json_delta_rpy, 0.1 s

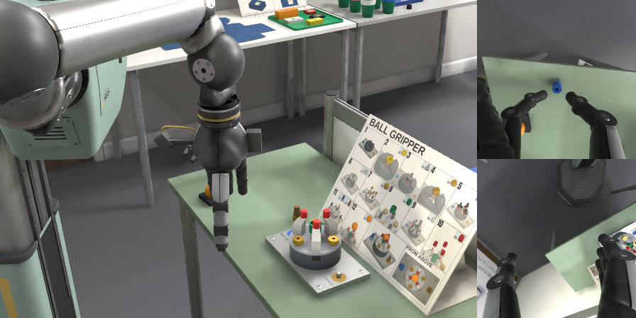R 360 -301 397, 0 0 -100, 0 100 0, 126, tips 0 -75 145, 23 74 147, 0 74 147, -23 74 147. L 272 547 67, -1 0 -100, 86 50 -1, 29, tips 0 24 145, 23 -103 129, 0 -22 147, -23 -101 131. Base. Camera 441 -1092 897, -6 88 -46, 100 5 -4

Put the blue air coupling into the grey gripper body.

{"right": {"position": {"x": 0.3, "y": -0.1, "z": -0.1}}, "left": {"position": {"x": 0.0, "y": 0.4, "z": -0.5}}}
